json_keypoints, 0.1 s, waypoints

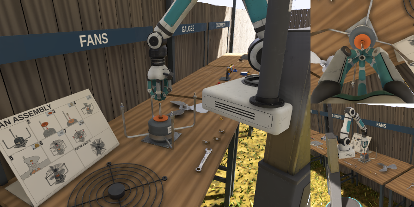R 403 234 214, 0 0 -100, 86 50 0, 12, tips 0 -15 145, 13 -5 145, 8 11 145, -9 11 145, -13 -5 145. Base. Camera -349 757 526, 78 -51 -35, -57 -82 -6
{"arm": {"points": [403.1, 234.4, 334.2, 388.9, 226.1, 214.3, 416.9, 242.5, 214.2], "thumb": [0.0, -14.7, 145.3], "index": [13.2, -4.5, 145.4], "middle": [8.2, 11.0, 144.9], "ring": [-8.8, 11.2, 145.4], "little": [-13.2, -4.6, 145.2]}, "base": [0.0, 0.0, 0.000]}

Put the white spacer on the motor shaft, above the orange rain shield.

{"arm": {"points": [404.7, 234.7, 329.1, 395.6, 229.3, 209.2, 413.4, 239.7, 209.1], "thumb": [0.0, -6.8, 140.3], "index": [0.7, -0.5, 137.5], "middle": [2.8, 1.2, 138.9], "ring": [-2.4, -0.5, 138.3], "little": [-0.7, -0.8, 137.4]}, "base": [0.3, 0.3, 0.000]}
